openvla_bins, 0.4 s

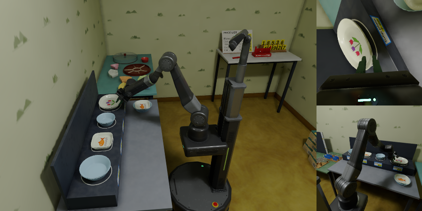R -313 -24 1721, -52 56 65, 74 68 1, 18. Base. Camera 1055, -1 -84 -54

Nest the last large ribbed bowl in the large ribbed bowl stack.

143 115 127 130 117 114 43 128 128 128
